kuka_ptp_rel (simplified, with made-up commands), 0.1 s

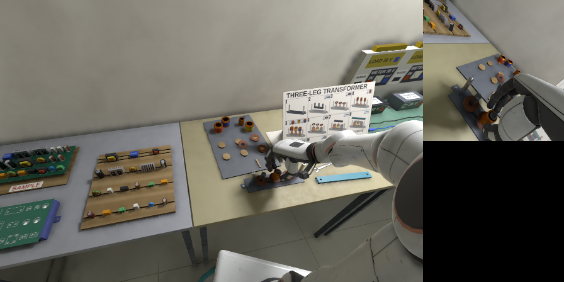R joints 15 2 132 43 45 -113, 501 10 69, 0 0 -100, 72 69 0, 34, tips 22 38 177, 34 94 178, 9 94 178, -14 57 93, -31 56 83. Torso joints 445. Base. Camera 19 174 711, 67 15 -73, 22 -98 0

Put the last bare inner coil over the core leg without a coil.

PTP_REL {A1 -0.50, A2 -0.73, A3 -0.99, A4 -1.83, A5 0.88, A6 2.24}
GRIP(36.1)
